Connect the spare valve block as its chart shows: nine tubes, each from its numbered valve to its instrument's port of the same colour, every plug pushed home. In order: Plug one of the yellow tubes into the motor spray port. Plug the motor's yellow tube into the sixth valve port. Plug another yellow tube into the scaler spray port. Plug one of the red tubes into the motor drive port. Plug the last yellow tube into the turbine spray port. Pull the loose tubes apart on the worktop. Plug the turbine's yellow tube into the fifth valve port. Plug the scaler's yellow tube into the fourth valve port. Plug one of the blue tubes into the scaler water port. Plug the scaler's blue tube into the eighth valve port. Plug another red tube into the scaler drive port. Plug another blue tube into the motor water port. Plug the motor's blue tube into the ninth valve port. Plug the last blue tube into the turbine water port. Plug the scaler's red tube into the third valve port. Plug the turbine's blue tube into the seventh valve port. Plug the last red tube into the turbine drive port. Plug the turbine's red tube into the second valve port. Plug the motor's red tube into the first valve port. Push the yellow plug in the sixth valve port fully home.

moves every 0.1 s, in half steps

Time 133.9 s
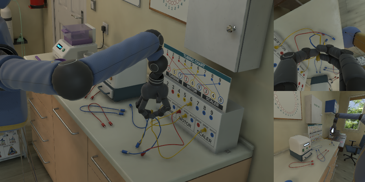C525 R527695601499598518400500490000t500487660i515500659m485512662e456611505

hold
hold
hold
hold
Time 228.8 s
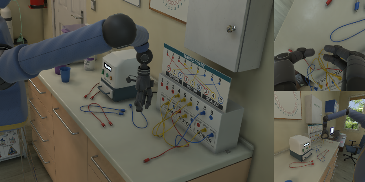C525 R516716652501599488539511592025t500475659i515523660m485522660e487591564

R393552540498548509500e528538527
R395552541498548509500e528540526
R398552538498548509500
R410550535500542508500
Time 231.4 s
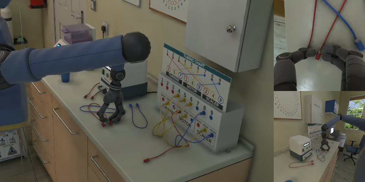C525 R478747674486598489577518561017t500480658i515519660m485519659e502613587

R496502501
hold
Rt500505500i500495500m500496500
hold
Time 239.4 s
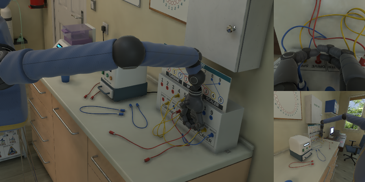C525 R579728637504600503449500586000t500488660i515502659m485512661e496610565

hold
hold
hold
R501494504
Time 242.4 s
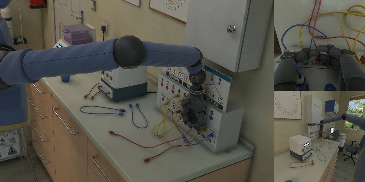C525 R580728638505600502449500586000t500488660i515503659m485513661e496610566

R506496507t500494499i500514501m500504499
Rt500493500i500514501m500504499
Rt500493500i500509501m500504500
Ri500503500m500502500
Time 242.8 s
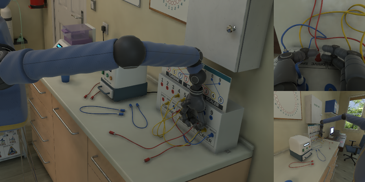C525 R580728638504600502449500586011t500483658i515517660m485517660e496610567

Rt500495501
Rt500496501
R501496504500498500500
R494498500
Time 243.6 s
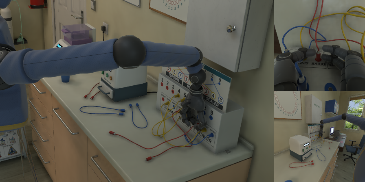C525 R580727637505600503448500586015t500479659i515517660m485517660e496610566

R479486491t500502500
R469486484t500502500i500499500
R459484478
R449482474t500495499i500506500m500506500
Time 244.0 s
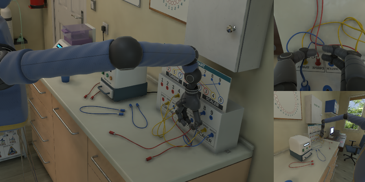C525 R573725633505600503448500586013t500481659i515516660m485517660e493608559

R445476472i500506500e477490452
R437468474m500506500e472484452
R428462480501502502500t500498500m500502500e470484452
R421458491501506502500
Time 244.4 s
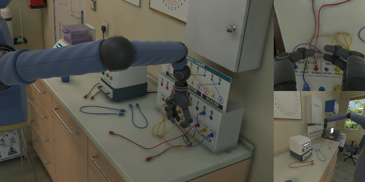C525 R559718628505600503449500586024t500476658i515522660m485523660e486605546

R413454507501510504500
R405458524502512506500
R400464542504514505500
R399474557504518505500e493490496
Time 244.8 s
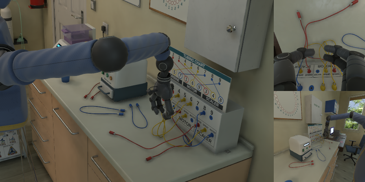C525 R538710634504600505458497591025t500476658i515522660m485523660e481602539

R398486567504520505500e503492510
R401498577504520507500e511500518
R408510581506520507500e520510526
R414520586506520507500e525514532
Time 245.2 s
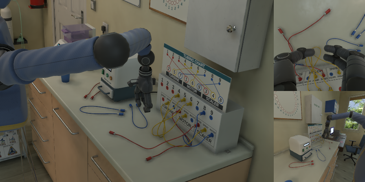C525 R518711650502600507473494596025t500476658i515522660m485523660e482601542

R417526589508520506500e528512542
R419532591507520504500
R420534593507520504500
R422538592507520504500e535524561
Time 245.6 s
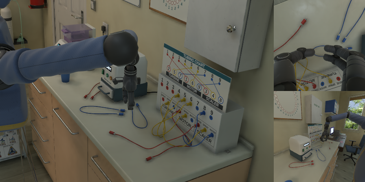C525 R501719669501599511488489599025t500476658i515522660m485523660e489603554

R424538593507522504500e536522569
R428540592507520504500e535526573
R431542587507518502500e535530573
R440542577507518502500e531534566
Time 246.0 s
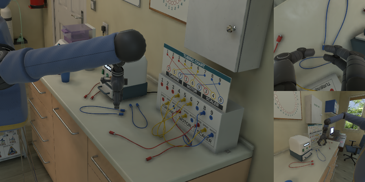C525 R486728688502599515503485599025t500476658i515522660m485523660e497607572

R454542560507514502500e524534556
R468542542504508501500
R482534524504504501500
R491526511
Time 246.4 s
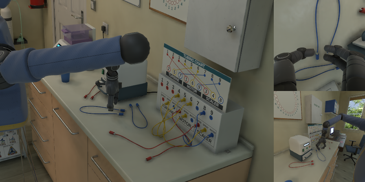C525 R481736696502599517509483598025t500476658i515522660m485523660e501612583

R495518504
R496510501
hold
hold
hold
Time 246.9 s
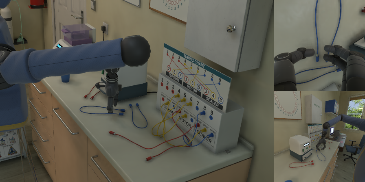C525 R480739696501598518509482598025t500476658i515522660m485523660e502615583

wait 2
R504500501499498498500t500502500
R513504501499496498500t500504499i500498499m500497499
R522512498498492501500t500503500i500497500m500497500
R530516496498488501500t500503499i500498499m500498499
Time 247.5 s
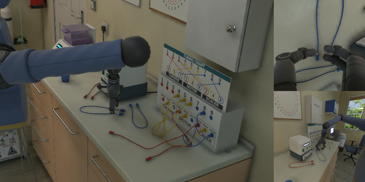C525 R483740696501599517506483598020t500479658i515521660m485521660e502616582

R529518498500488500500t500506497i500495498m500495498
R518520499500492500500t500500499i500499500m500499500e502514493
R508520500499496498500t500502499i500497499m500497499e503512497
R501518502t500497502i500501501m500501501e504514499
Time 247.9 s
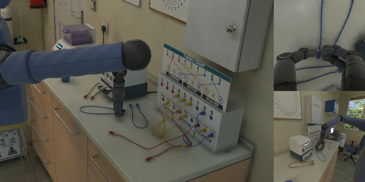C525 R489745695500599517499483599015t500481657i515518659m485519659e503619582

R496514501t500498502i500501501m500501501e503514497
R498510501e503512495
R498504501e501506498
hold
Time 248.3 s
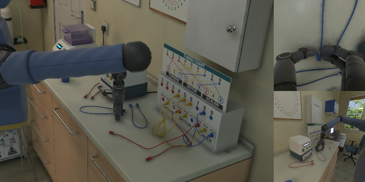C525 R489748695500599517499483599017t500479658i515519660m485519660e503620582

hold
Rt500504500i500496500m500496500
Rt500505500m500495500
Rt500505500i500495500
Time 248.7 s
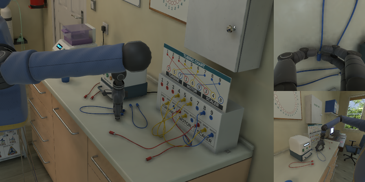C525 R489748695500599517499483599010t500483658i515516660m485516660e503620582

Rt500504500i500495500m500495500
Rt500503500i500495500m500495500
Rt500500501i500495500m500500501
Rt500498500i500495500m500501500
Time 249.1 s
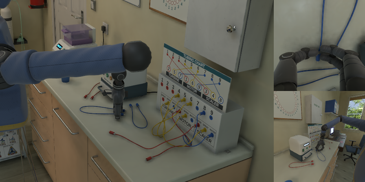C525 R489748695500599517499483599004t500485659i515510660m485513660e503620582

Ri500495500m500502500
Ri500495500
Ri500495500
Rt500503499i500499499m500498499
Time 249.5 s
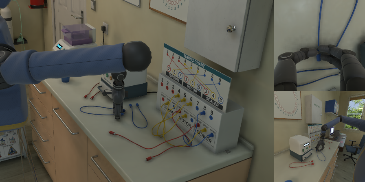C525 R489748695500599517499483599004t500484659i515505660m485514660e503620582

Rt500509496i500496497m500493497
hold
Rt500505498i500497498m500495498
Rt500505497
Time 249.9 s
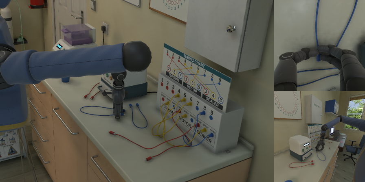C525 R489748695500599517499483599000t500486658i515505659m485513660e503620582

Rt500506497i500496498m500494498
R498494501
R498488501t500507496i500495497m500493497
R497472503t500508496i500494497
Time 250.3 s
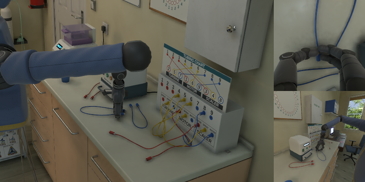C525 R489746695500599517499483599000t500487659i515505659m485512660e503620582

R497456503t500508495m500492496
R499438498t500509495i500494497
R500428494500498500500m500491496e483458476
R507426481498496501500t500510494i500493496e479454468
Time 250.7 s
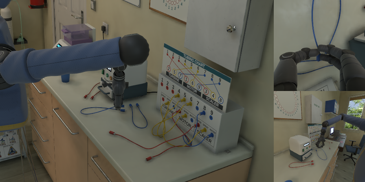C525 R489733694500599517498483598000t500487659i515504659m485512660e500612579

R514432467496494501500e478462458
R522448451496490499500t500511493m500490495e477474446
R530460434496488499500e474482437
R535472424494486500500t500512493i500492495m500489495e475490432
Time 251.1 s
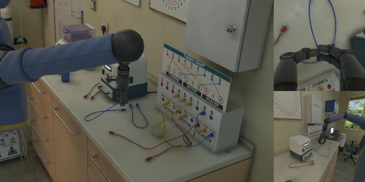C525 R495722681500599515490485598000t500487659i515504659m485512660e495605567

R538476419493486498500e474492435
R540478419493486496500e472494435
R540480419493486496500t500513492i500491495m500488494e471496440
R540480419493484498500e471498440
